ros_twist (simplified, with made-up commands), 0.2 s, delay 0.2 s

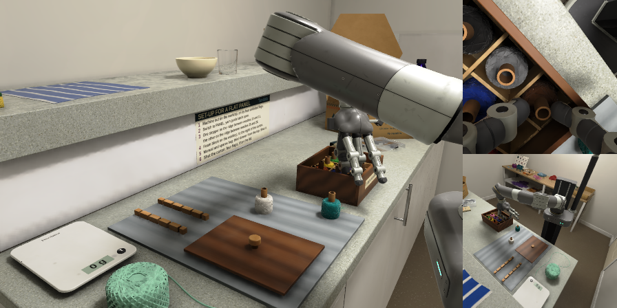R 302 -416 81, -9 15 -99, -48 86 17, 21, tips 0 -23 176, 30 112 168, 0 21 179, -30 108 170. Base. Camera 285 567 442, 33 -89 -31, -94 -35 -1

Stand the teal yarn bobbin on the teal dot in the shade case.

twist: {linear: {x: -0.010, y: 0.016, z: 0.030}, angular: {x: 0.00, y: 0.00, z: 0.00}}
gripper: {position: 0.021}
thumb: {thumb_x: 0.000, thumb_y: 0.000, thumb_z: 0.000}
index: {index_x: 0.000, index_y: 0.000, index_z: 0.000}
middle: {middle_x: 0.000, middle_y: 0.000, middle_z: 0.000}
ring: {ring_x: 0.000, ring_y: 0.000, ring_z: 0.000}
cmd_vel: {linear: {x: 0.000, y: 0.000}, angular: {z: 0.00}}
